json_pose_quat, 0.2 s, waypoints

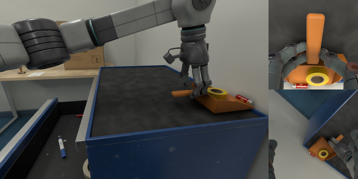R 526 -114 1261, 0 0 -100, 0 100 0, 126, tips 0 -75 146, 12 74 147, -12 74 147. L 678 2 1006, 15 -12 -98, 70 71 2, 17, tips 0 17 145, 12 -17 146, -12 -17 146. Camera 262 -63 1159, 77 52 -37, 56 -83 1
{"right": {"position": [0.526, -0.114, 1.261], "rotation": [0.001, -0.001, -1.000, 0.000], "gripper": 0.126, "thumb": [0.000, -0.075, 0.146], "index": [0.012, 0.074, 0.147], "middle": [-0.012, 0.074, 0.147]}, "left": {"position": [0.678, 0.002, 1.006], "rotation": [0.094, 0.380, 0.920, -0.027], "gripper": 0.017, "thumb": [0.000, 0.017, 0.145], "index": [0.012, -0.017, 0.146], "middle": [-0.012, -0.017, 0.146]}}

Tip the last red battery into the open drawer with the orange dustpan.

{"left": {"position": [0.685, 0.007, 1.007], "rotation": [0.094, 0.378, 0.921, -0.026], "gripper": 0.003, "thumb": [0.000, -0.015, 0.126], "index": [0.012, 0.010, 0.133], "middle": [-0.012, 0.009, 0.134]}}
